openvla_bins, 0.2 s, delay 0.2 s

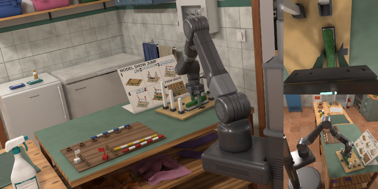R 324 52 2081, 16 94 30, 59 15 -79, 40. Base. Camera 763, -16 -94 -30

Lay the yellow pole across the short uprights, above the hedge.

120 112 112 128 128 128 86 128 128 128
